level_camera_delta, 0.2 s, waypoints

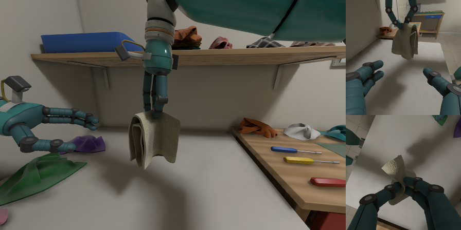R -46 75 273, -12 99 0, -44 -5 90, 2, tips 0 -12 145, 12 8 146, -12 6 147. L -213 120 242, 89 41 18, 14 12 -98, 79, tips 0 49 145, 12 -48 147, -12 -48 147. Base. Head 3 17. Camera 1085, 0 30 96, 100 0 0

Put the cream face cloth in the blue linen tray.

R506492498498512502498t500507497i500498499m500493497 L504498500498500497501t500500500i500499500m500499500 E501500
